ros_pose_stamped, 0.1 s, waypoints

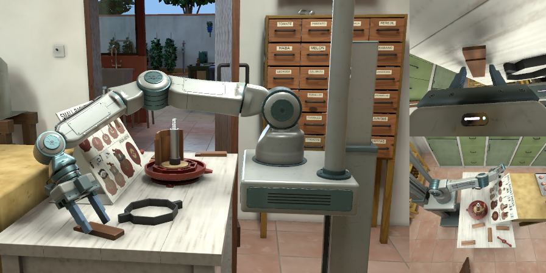R 520 339 22, -58 23 -78, -37 -93 1, 54. Base. Camera 139 1315 456, 11 -97 -21, -99 -11 0
pose: {position: {x: 0.5204, y: 0.3385, z: 0.0221}, orientation: {x: -0.927, y: 0.180, z: 0.325, w: 0.059}}
gripper: {position: 0.0538}
base: {forward: 0.0000, left: 0.0000, turn_left: 0.000}

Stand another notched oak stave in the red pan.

pose: {position: {x: 0.5206, y: 0.3386, z: 0.0225}, orientation: {x: -0.927, y: 0.180, z: 0.324, w: 0.059}}
gripper: {position: 0.0268}
base: {forward: -0.0001, left: 0.0000, turn_left: 0.001}
